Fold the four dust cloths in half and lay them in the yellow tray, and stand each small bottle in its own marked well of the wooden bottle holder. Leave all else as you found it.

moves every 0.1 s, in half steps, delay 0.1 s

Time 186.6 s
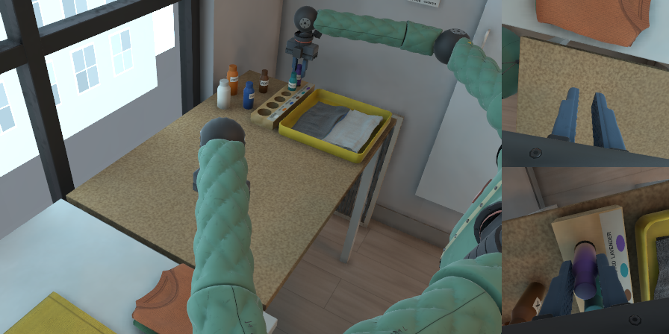C539 R557704650500600500585500448026e679653616 L493683427500600500415500552016e511640302

R502502499
R500502497
R500504497
R502506499
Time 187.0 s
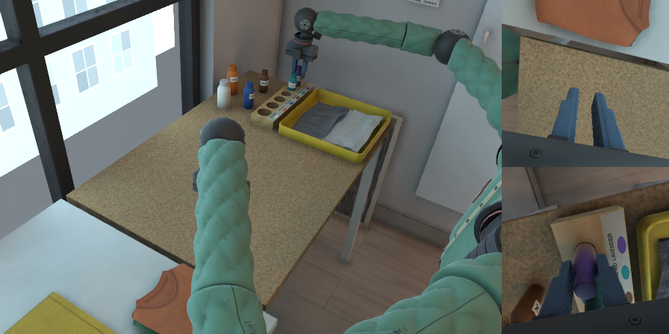C539 R557706650500600500585500448026e679653616 L493683427500600500415500552016e511640302

R502506499
R502506499
R502508499
R502508499
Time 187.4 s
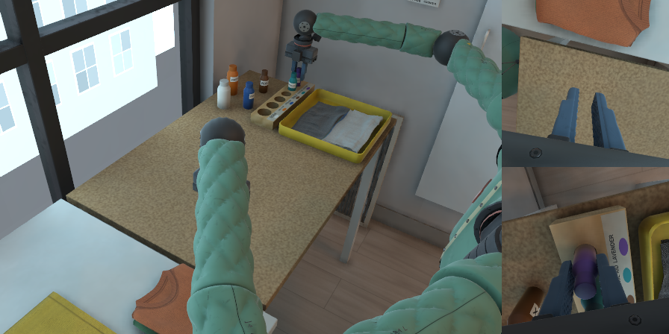C539 R556708650500600500585500448026e679654616 L493683427500600500415500552016e511640302

R502508499
R502506499
R500504497
R500504497
